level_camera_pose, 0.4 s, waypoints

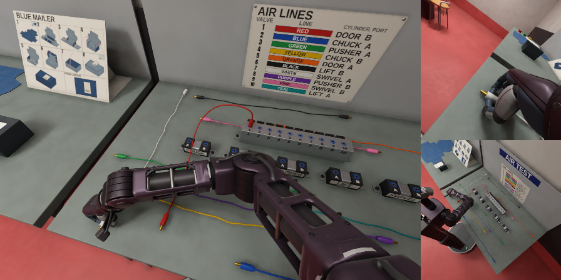R -277 536 166, -5 99 -16, -96 0 27, 3, tips 15 27 90, 15 47 92, 6 38 52, -9 36 47, -18 35 42. Base. Head 0 50. Camera 535, 0 77 64, 100 0 0
R431634291495599484404500527003t500500500i500500500m500500500r500500500l500500500 B500500500 E500500

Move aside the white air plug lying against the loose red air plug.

R431634291496599484404500527017t499489500i499513499m500499502r500500501l500500501 E501500
